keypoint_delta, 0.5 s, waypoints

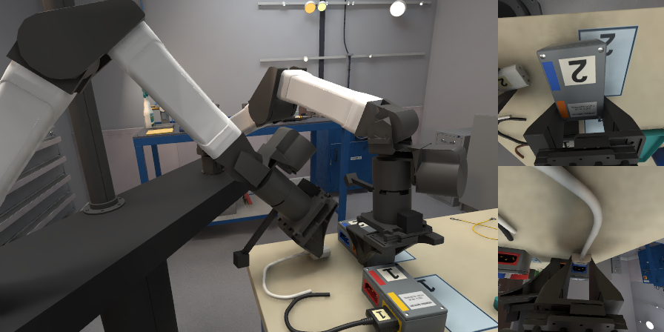R 107 315 465, 66 71 26, -37 -1 93, 31. L 222 323 447, 5 99 -10, 97 -3 22, 60. Camera 336, -2 29 96, 100 5 0

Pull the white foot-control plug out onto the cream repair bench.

R495508498501496511508496493 L494501496477503485494497517
